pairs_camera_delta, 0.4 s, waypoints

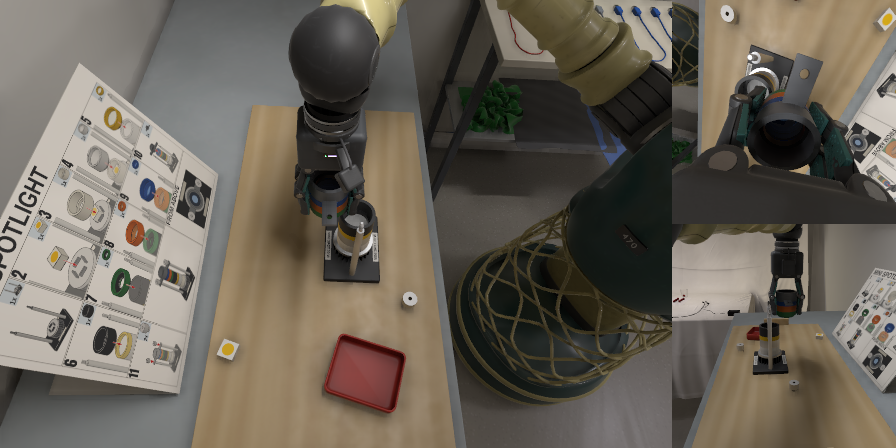R -11 -43 576, -4 52 85, -100 -1 -4, 55. Camera 655, 5 -52 -85

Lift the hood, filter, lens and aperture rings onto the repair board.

position x=-82 y=+44 z=+66 rotation rx=+0.4 ry=-2.5 rz=-3.2 grip=-13
